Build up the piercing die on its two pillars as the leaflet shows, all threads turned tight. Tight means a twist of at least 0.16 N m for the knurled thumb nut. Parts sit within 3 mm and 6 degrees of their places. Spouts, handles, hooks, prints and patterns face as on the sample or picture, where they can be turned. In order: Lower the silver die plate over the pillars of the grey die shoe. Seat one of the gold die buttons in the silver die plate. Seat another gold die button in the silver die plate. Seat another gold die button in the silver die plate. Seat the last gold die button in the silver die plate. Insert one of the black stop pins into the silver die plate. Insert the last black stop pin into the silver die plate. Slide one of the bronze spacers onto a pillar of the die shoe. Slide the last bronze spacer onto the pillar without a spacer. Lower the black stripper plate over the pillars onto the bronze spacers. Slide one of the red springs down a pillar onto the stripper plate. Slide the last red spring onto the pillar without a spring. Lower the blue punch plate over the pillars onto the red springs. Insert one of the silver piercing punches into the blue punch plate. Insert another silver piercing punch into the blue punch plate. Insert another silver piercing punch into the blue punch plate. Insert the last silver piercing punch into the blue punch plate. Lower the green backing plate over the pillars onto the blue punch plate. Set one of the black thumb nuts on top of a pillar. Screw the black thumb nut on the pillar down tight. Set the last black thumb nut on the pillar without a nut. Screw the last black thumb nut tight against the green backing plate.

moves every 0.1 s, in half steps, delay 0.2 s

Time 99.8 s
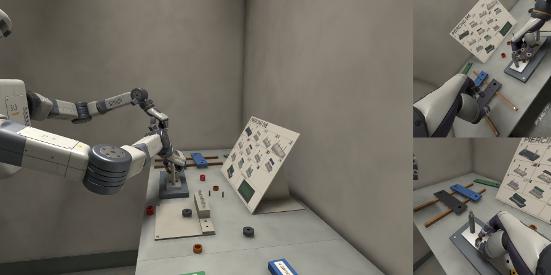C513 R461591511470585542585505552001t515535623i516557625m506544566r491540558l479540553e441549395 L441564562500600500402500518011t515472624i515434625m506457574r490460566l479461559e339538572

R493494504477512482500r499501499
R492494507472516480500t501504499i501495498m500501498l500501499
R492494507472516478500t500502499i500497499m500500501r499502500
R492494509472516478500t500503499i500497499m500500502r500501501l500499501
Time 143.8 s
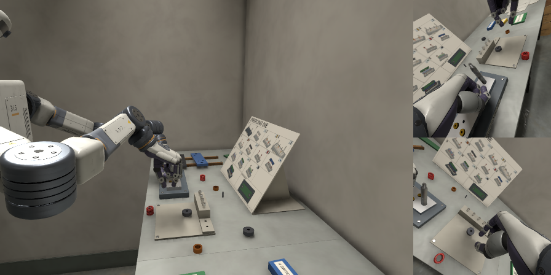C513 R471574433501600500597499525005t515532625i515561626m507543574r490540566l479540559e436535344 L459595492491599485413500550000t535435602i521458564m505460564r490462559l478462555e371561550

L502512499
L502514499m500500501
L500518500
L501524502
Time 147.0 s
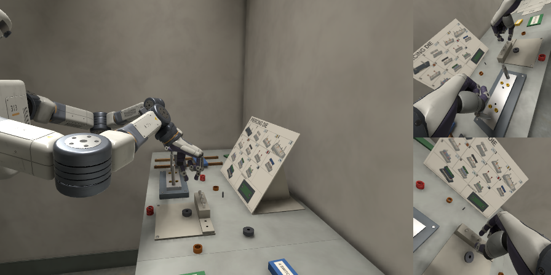C513 R493574453504600492598497522008t515530625i515563626m507543574r490540566l479540559e444535368 L459568517495599490408499539000t535435602i521458564m506459564r490462559l478462555e368547559

R585544582491504490500e502502623 L458482604506486498500
R578562573491506490500 L457492607506486498500
R565572559491504492500 L457498607508486498500
R551570547494504494500 L457498607508486498500
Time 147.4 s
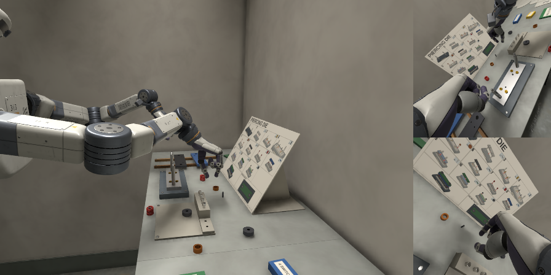C513 R509583468508599485598495519008t515530625i515563626m507543574r490540566l479540559e445534391 L451564537498600494404500530000t535435602i521458564m506459564r490462559l478462555e356543566

R530558528496502495500 L458500604508486498500
R515544514 L459500601506486498500
R506526504 L466502583506488500500e452478515
L474500563504490499500
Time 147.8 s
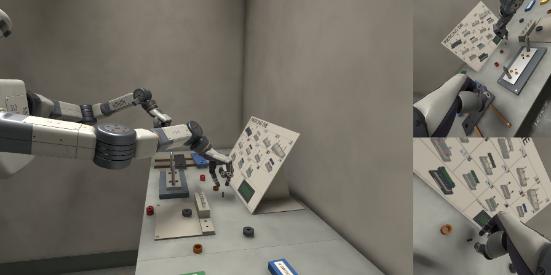C513 R514592473510598482598494518008t515530625i515563626m507543574r490540566l479540559e442538405 L444564554500600498402500522000t535435602i521458564m506459564r490462559l478462555e344540571

L486500534
L494500514502498499500
hold
hold
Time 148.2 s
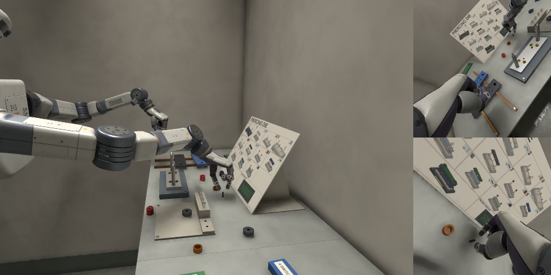C513 R515593473510598483598493518008t515530625i515563626m507543574r490540566l479540559e441539406 L441564563500600500402500518000t535435602i521458564m506459564r490462559l478462555e339538572

hold
hold
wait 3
R500508500
R500516500 L499498498
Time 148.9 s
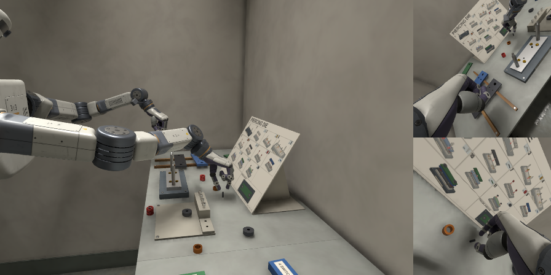C513 R515594473510598483598493518008t515530625i515563626m507543574r490540566l479540559e441539406 L441564563500600500402500518000t535435602i521458564m506459564r490462559l478462555e339538572

R498526501
R498526501t500502499i500497499
R500522500t501507498i501493498m500500499r500500499l500500499
R500512500t500501500i500499500m499500500r500499500l500499500
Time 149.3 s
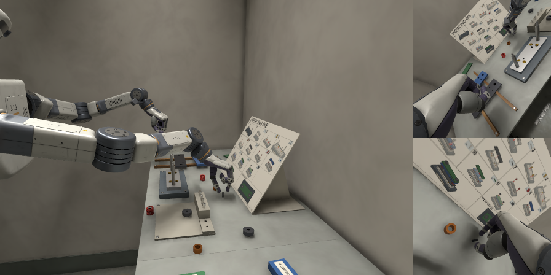C513 R514598473510598483598493518006t515531624i516561625m507543574r490540566l479540559e441541407 L441564562500600500402500518000t535435602i521458564m506459564r490462559l478462555e339538572

Rt500503499i500497499m500500499r500500499
Rt501504499i501496499m500500497r500500497l500500498
Rt501505499i501495499l501500497
R502500499t500501501i500499501m500500501r500500502l500500501
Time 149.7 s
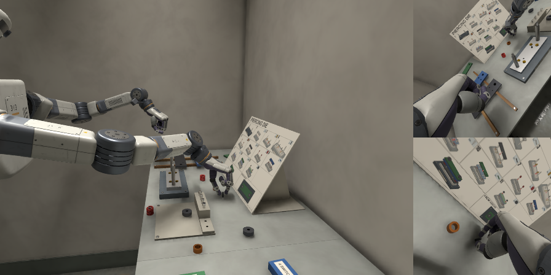C513 R514599473510598483598493518000t515535623i516557624m506543573r490540564l478539559e440542407 L441564562500600500402500518000t535435602i521458564m506459564r490462559l478462555e339538572

Rt499496501i499504501r500500503
Rt500501500i500499499m500500501r500500501l500500501
Rt501506498i501494498m500500497r500500497l501501497
Rt501506499l501501497
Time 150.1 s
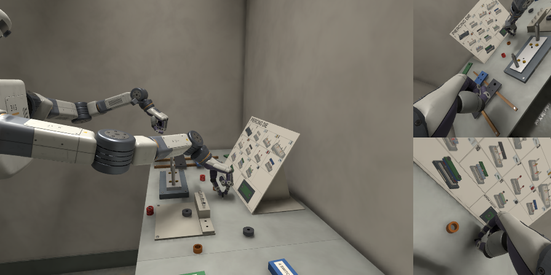C513 R515599473510598483598493518000t515535624i516557625m506543573r490540566l478539559e440542407 L441564562500600500402500518000t535435602i521458564m506459564r490462559l478462555e339538572

Rt499498501i499504501m500500502r500500502l500500502
Rt500502500i499500500m500500502r500500502l500500502
Rt500504499i500498499m500501498r500501498l500500499
Rt501506499i501495499m500500497r500500497
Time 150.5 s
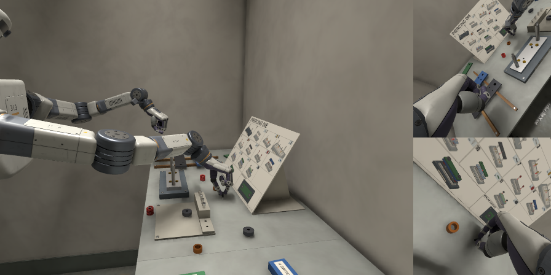C513 R515599473510598483598493518000t515537624i516556625m507543573r490540565l479539559e440542407 L441564562500600500402500518000t535435602i521458564m506459564r490462559l478462555e339538572

Rm500500497r500500497
R500492500m500500497r500500497l501501498
R496482501t500505498i500495498m500500497l501501498
R482474510501500497500m500500497r500500497l500501498
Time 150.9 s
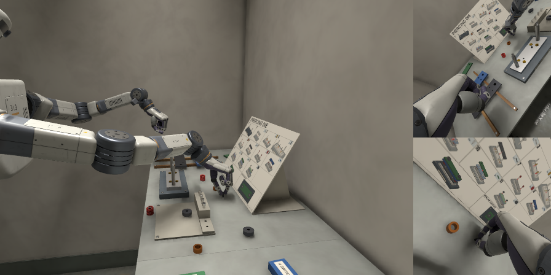C513 R515599473510598483598493518000t515538624i516556625m507544569r490540561l479540556e440541407 L441564562500600500402500518000t535435602i521458564m506459564r490462559l478462555e339538572

R463472522505500496500m500500497r500501498l500500498
R438474541508500493500i501495499l500501498e506494486
R418476552510500493500
R406480560512500492500m500501499r499501499
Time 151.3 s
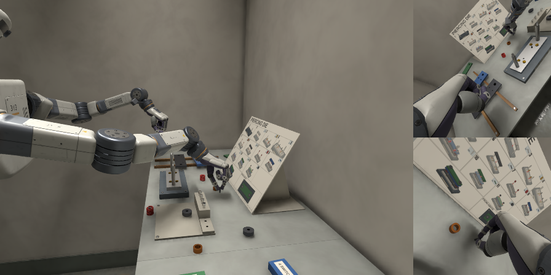C513 R507593478513598486598489518000t515538624i516555625m507544565r490541558l479541553e441540404 L441564562500600500402500518000t535435602i521458564m506459564r490462559l478462555e339538572

R402480561512500492500 L501500502
R402482561512500492500
R404480560512500492500
R402482561512500492500e488506529
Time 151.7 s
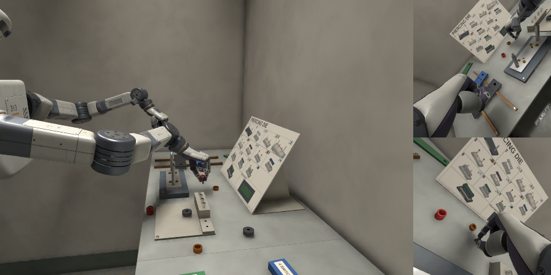C513 R489589490519598494597482517000t515538624i517555625m507545564r490542558l478542552e441542405 L441564563500600500402500518000t535435602i521458564m506459564r490462559l478462555e339538572

R403482563512500492500e485504538
R406482560512500492500e484504541
R412482558513500494500e481506544
R427488547511500494500
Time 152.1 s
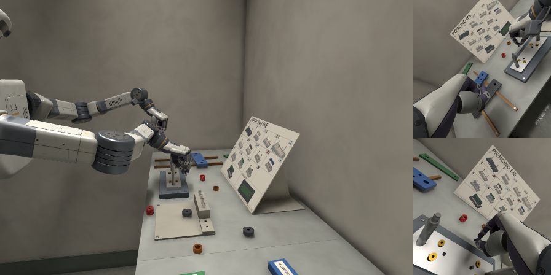C513 R473586500524597501596476515000t515538624i517555625m507545564r490542558l478542552e438543412 L441564563500600500402500518000t535435602i521458564m506459564r490462559l478462555e339538572

R450498533507500496500
R472510517
R489516506
R498514501
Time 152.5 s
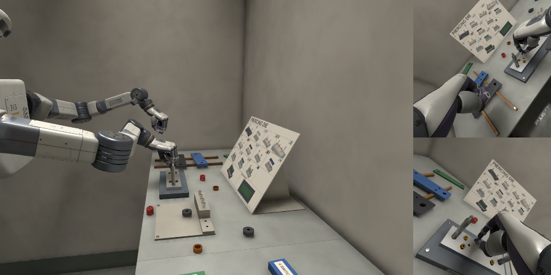C513 R462586507527596506595472514000t515538624i517555625m507545564r490542558l478542552e435545417 L441564563500600500402500518000t535435602i521458564m506459564r490462559l478462555e339538572

hold
hold
hold
R498508501501502491500
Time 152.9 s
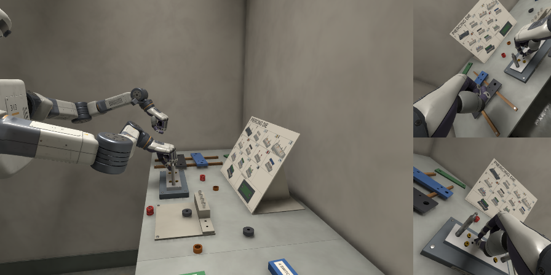C513 R462587507527596506595472514000t515538624i517555625m507545564r490542558l478542552e435546418 L441564563500600500402500518000t535435602i521458564m506459564r490462559l478462555e339538572

R496516499501504485500
R494520500501502485500
R497514499t502505499
R497508497499500498500
R498504494496502501500
